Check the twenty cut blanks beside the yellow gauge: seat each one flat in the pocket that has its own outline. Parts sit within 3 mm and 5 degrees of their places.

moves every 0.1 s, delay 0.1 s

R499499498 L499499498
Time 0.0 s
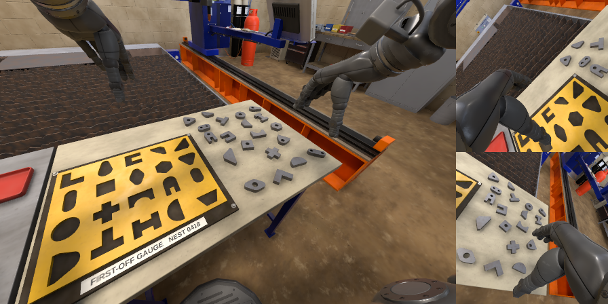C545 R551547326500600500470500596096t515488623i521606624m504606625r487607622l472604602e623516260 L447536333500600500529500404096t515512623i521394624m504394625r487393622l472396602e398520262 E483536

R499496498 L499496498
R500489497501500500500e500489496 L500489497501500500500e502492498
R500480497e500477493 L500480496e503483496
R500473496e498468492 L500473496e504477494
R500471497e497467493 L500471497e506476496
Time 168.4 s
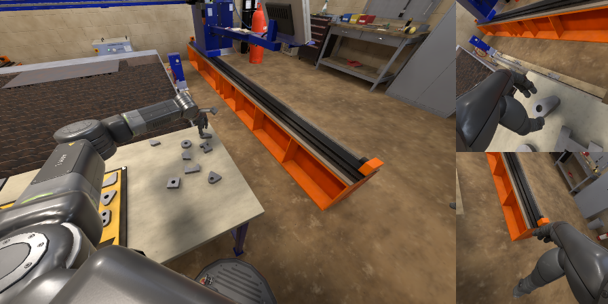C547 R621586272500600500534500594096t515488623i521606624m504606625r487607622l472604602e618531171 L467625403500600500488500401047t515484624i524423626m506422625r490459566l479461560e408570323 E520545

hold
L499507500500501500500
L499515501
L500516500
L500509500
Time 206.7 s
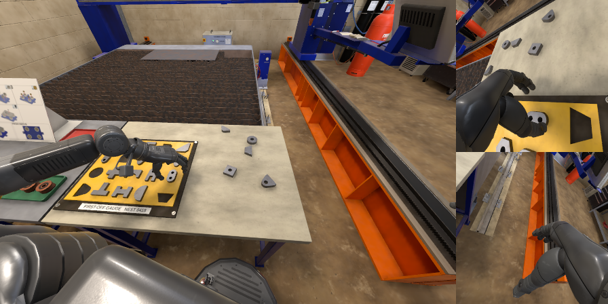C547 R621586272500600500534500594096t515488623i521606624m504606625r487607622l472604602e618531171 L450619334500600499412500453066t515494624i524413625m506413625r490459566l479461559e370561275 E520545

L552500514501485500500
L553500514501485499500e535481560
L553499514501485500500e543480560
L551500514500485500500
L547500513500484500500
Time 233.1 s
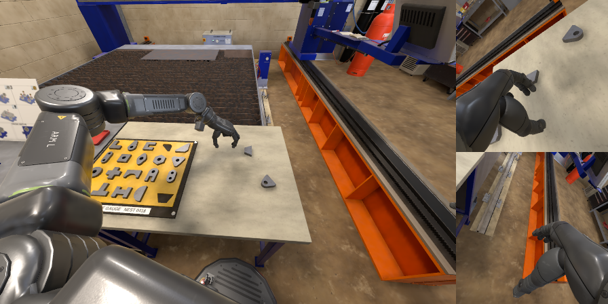C547 R621586272500600500534500594096t515488623i521606624m504606625r487607622l472604602e618531171 L498619370500600500400500492056t515489624i524418625m507418625r490460566l479461559e415550327 E520545

L541500508500507500500
L533503506501507499500
L526506505501507499500
L517510503501506500500
L511511502500504500500
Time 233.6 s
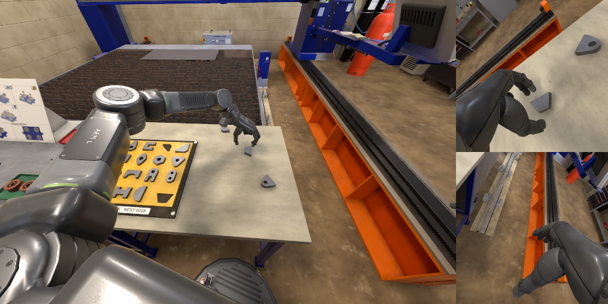C547 R621586272500600500534500594096t515488623i521606624m504606625r487607622l472604602e618531171 L519620374500600500400500505056t515489624i524418625m507418625r490460566l479461559e435554333 E520545

L505510501500502499500
L502508501500501499500
L499505500
hold
L499499500
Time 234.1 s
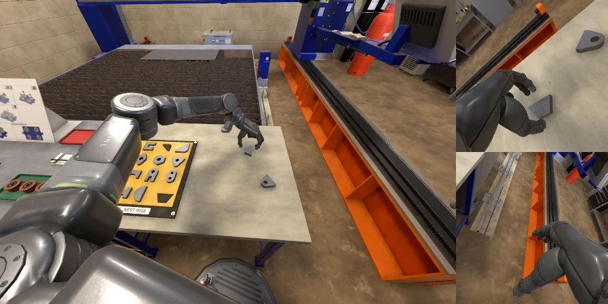C547 R621586272500600500534500594096t515488623i521606624m504606625r487607622l472604602e618531171 L522626375500600499400500510056t515489624i524418625m507418625r490460566l479461559e440558334 E520545

hold
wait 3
L497499500
hold
hold
hold
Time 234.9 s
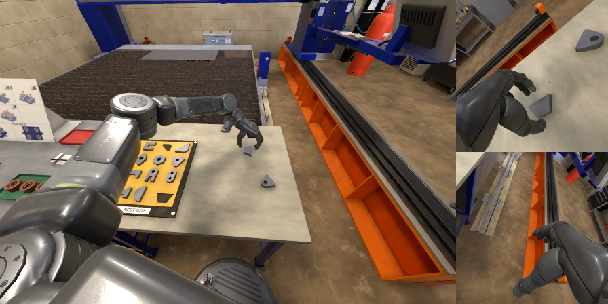C547 R621586272500600500534500594096t515488623i521606624m504606625r487607622l472604602e618531171 L522625375500600500400500509056t515489624i524418625m507418625r490460566l479461559e440558334 E520545

L498507499t500496500i500504500m500504500e502502501
L498514499500501500500t500495500i500505500m500505500e503504500
L498514499t500495500m500505500e503506500
L499509500t500496500m500502500
Lt500499500m500501500
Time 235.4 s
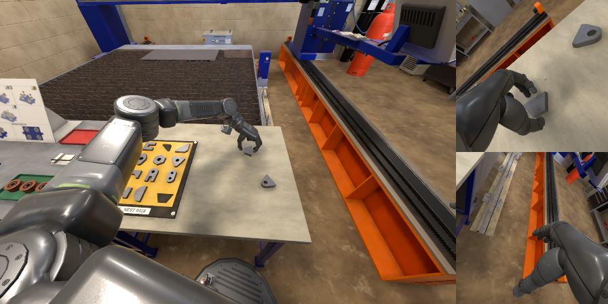C547 R621586272500600500534500594096t515488623i521606624m504606625r487607622l472604602e618531171 L521630375500600500401500510047t515484625i524423625m507422625r490460566l479461559e441560334 E520545

L499501500t500497500i500502500m500502500
Lt500501500i500501500m500501500
hold
Lt500501500i500499500m500499500
Lt500495500i500505500m500505500
hold
Lt500495500m500505500
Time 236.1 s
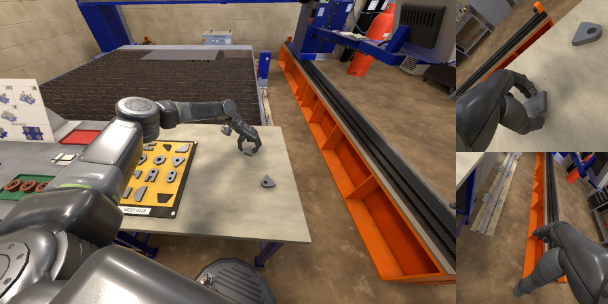C547 R621586272500600500534500594096t515488623i521606624m504606625r487607622l472604602e618531171 L522631375500600500401500510040t515481625i524426625m507426625r490460566l479461559e441561334 E520545

Lt500495500i500505500m500505500
Lt500496500i500505500m500505500
Lt500495500i500505500m499500500
Lt500496499i499501500m500502499
Lt501490497i499503499m500504498r500500498l500499498
Lt501484496i499506498m500508497r500500497l501500497
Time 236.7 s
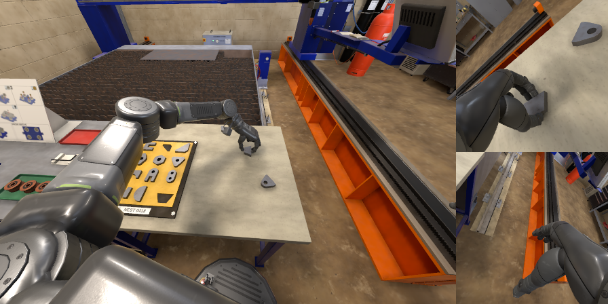C547 R621586272500600500534500594096t515488623i521606624m504606625r487607622l472604602e618531171 L522631375500600500401500510031t515477625i524431626m506430625r490460566l479461559e441561334 E520545

Li499507498l501500497
L499497500t501485496i499508498m499508498r500500497l501500497
L499492500r500500497
L499484499500497500500l500500498
L498478497500493500500r500500497l500500498
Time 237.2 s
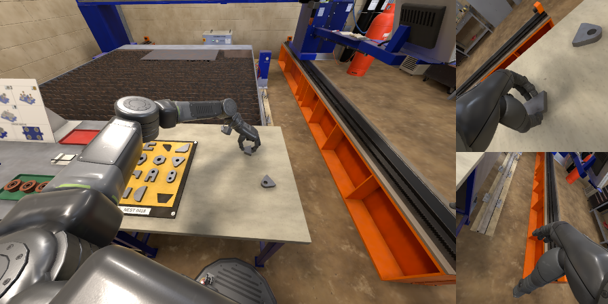C547 R621586272500600500534500594096t515488623i521606624m504606625r487607622l472604602e618531171 L521630375500600500400500510029t515475624i523431625m506431625r490460561l479461555e440560334 E520545

L494476493501488500500
L491477488500483500500r500499497l500499498
L488482483500481500500e476465493
Re500501500 L486490480500481500500e480463492
L484495478500481500500r499499499l500499499e482466490
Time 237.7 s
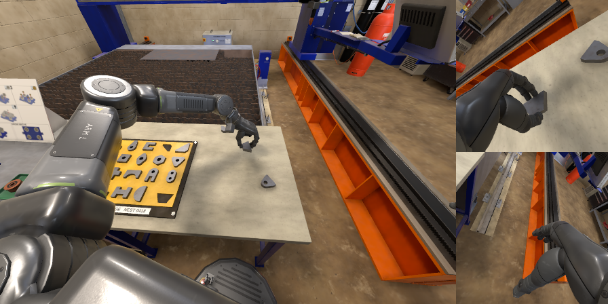C547 R621586272500600500534500594096t515488623i521606624m504606625r487607622l472604602e618531171 L518620369500600500401500484029t515475624i523431625m506431625r490459558l479460552e431548332 E520545

L484497477499480500500e486470490
L484498476499480500500e487474490
L484499476499480500500t500485496r500499499l500499499e485488492
L484500476499480500500e477503493
L484500478500480500500e476516495
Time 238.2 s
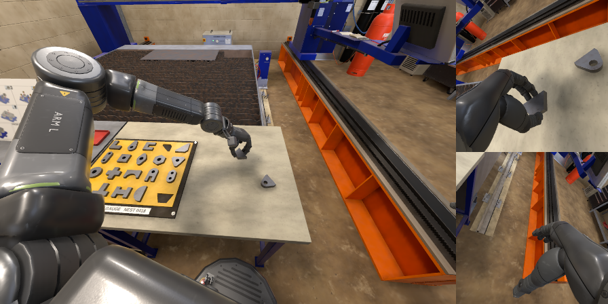C547 R621586272500600500534500594096t515488623i521606624m504606625r487607622l472604602e618531171 L510619357499600499413499451029t515475624i523431625m506431625r490458556l478458551e423534327 E520545

L484498479500480500500
L485498479500480500500
L487499480500481500500
L489499483500483500500
L492499489500487500500
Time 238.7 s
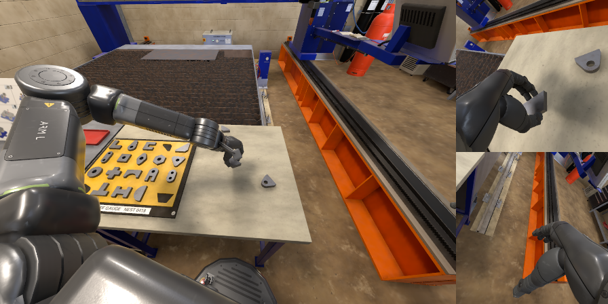C547 R621586272500600500534500594096t515488623i521606624m504606625r487607622l472604602e618531171 L503619346500600500435500424029t515475624i523431625m506431625r490458556l478458551e413540325 E520545

hold
L499500499
hold
hold
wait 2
B499500504
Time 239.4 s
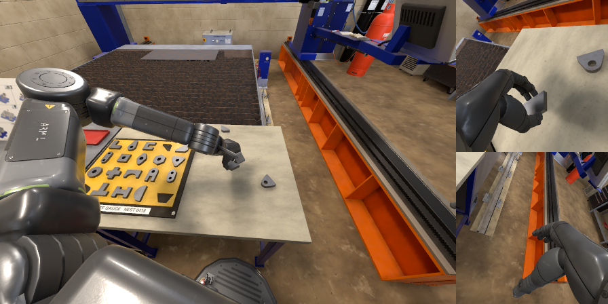C547 R621586272500600500534500594096t515488623i521606624m504606625r487607622l472604602e618531171 L501619344500600500442500419029t515475624i523431625m506431625r490458556l478458551e413541325 E520545

B498500513
B496500527
B493500541
B490499552
B489499561
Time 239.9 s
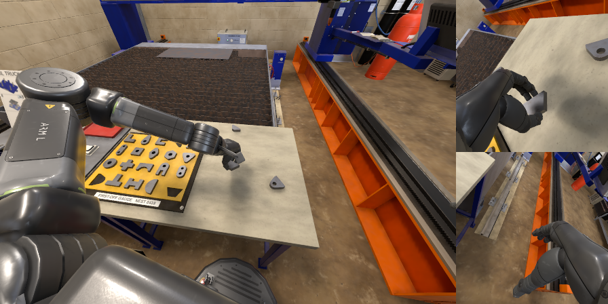C547 R621586272500600500534500594096t515488623i521606624m504606625r487607622l472604602e617531169 L501619344500600500442500419029t515475624i523431625m506431625r490458556l478458551e415541327 E520545

L499498499 B488499568
B488499572
B487499575
B488500571
B489500566
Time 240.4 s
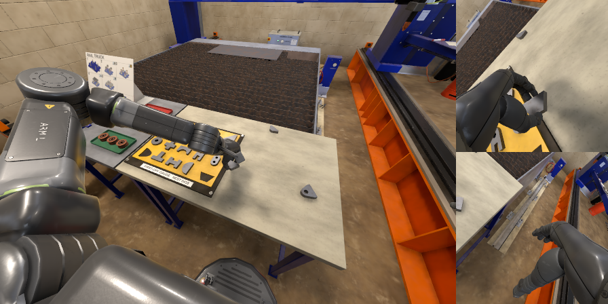C547 R621586272500600500534500594096t515488623i521606624m504606625r487607622l472604602e616531168 L501619344500600500442500419029t515475624i523431625m506431625r490458556l478458551e416541328 E520545

B490499558
B491499548
B493500537
B496500524
hold
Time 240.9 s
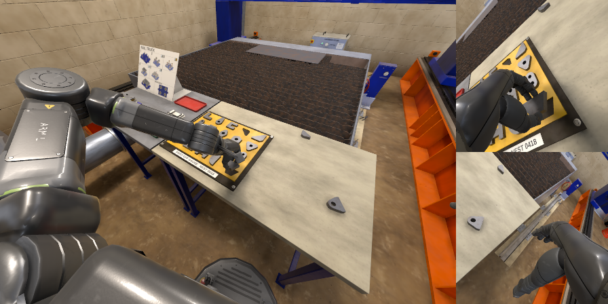C547 R621586272500600500534500594096t515488623i521606624m504606625r487607622l472604602e617531170 L501619344500600500442500419029t515475624i523431625m506431625r490458556l478458551e414541326 E520545

hold
hold
hold
hold
hold
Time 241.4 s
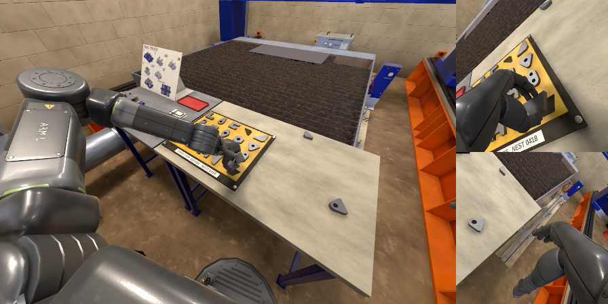C547 R621586272500600500534500594096t515488623i521606624m504606625r487607622l472604602e618531171 L501619344500600500442500419029t515475624i523431625m506431625r490458556l478458551e413541325 E520545

L501510501
L503520501500501500500
L502520501
L501512502
hold
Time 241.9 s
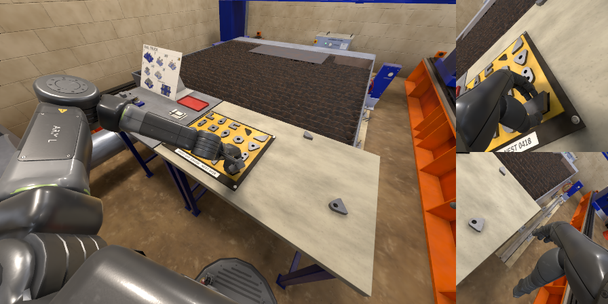C547 R621586272500600500534500594096t515488623i521606624m504606625r487607622l472604602e618531171 L502626344500600500441500419029t515475624i523431625m506431625r490458556l478458551e414545326 E520545

hold
L499499499
hold
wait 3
L500499501
hold
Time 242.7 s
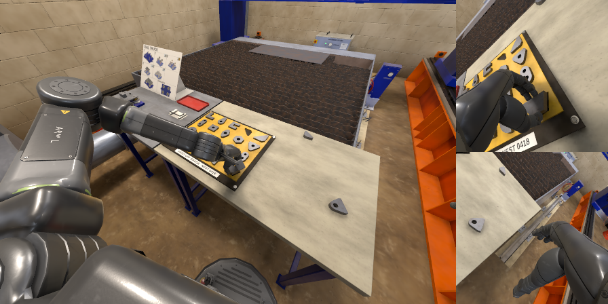C547 R621586272500600500534500594096t515488623i521606624m504606625r487607622l472604602e618531171 L502627344500600500441500419029t515475624i523431625m506431625r490458556l478458551e415546327 E520545

hold
Lt500486497m500509497r500499500
hold
hold
L500499500
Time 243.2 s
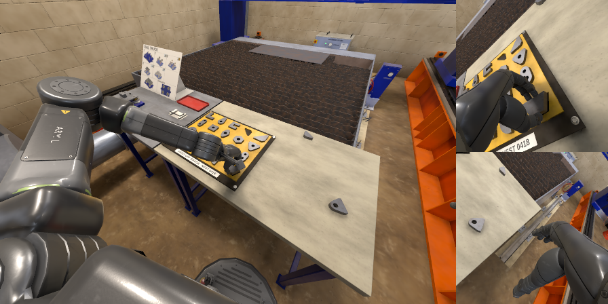C547 R621586272500600500534500594096t515488623i521606624m504606625r487607622l472604602e618531171 L502627344500600500441500419029t514476624i523432625m506431625r490457556l478458551e415546327 E520545

L501500500
L500501500
L499501500
L499502501
L499502501
